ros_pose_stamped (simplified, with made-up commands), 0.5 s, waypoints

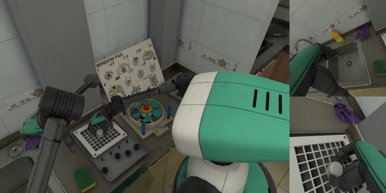R 598 -141 810, 0 1 -100, 90 43 0, 30, tips 15 23 124, 23 67 125, 6 68 124, -9 40 60, -21 39 54. L 424 172 1247, 0 0 -100, -100 0 0, 96, tips 15 12 123, 21 -106 124, 4 -106 125, -13 -107 122, -28 -104 102. Base. Camera 59 356 1719, 35 -64 -69, -87 -49 1
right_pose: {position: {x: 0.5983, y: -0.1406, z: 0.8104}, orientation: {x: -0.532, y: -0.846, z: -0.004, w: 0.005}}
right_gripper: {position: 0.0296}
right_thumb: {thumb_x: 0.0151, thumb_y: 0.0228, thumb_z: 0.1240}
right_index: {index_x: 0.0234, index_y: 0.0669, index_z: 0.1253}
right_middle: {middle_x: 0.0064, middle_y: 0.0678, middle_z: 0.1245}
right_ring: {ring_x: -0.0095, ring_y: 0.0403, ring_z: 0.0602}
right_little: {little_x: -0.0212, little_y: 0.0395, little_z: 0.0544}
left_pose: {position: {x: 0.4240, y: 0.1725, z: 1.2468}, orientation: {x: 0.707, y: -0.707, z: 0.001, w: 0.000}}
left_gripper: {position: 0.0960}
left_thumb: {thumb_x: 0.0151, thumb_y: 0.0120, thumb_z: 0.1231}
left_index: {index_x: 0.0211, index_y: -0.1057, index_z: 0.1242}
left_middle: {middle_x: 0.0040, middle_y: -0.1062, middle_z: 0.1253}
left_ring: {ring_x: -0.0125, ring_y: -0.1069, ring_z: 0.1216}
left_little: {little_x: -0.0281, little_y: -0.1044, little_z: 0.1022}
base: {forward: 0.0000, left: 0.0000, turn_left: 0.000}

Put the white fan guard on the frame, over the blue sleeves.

right_pose: {position: {x: 0.5830, y: -0.1653, z: 0.8801}, orientation: {x: -0.532, y: -0.846, z: -0.004, w: 0.005}}
right_gripper: {position: 0.0146}
right_thumb: {thumb_x: 0.0161, thumb_y: 0.0387, thumb_z: 0.1211}
right_index: {index_x: 0.0225, index_y: 0.0571, index_z: 0.1229}
right_middle: {middle_x: 0.0055, middle_y: 0.0607, middle_z: 0.1224}
right_ring: {ring_x: -0.0100, ring_y: 0.0415, ring_z: 0.0565}
right_little: {little_x: -0.0212, little_y: 0.0408, little_z: 0.0517}
left_pose: {position: {x: 0.4236, y: 0.1722, z: 1.2470}, orientation: {x: 0.707, y: -0.707, z: 0.000, w: 0.000}}
base: {forward: 0.0000, left: -0.0003, turn_left: -0.001}
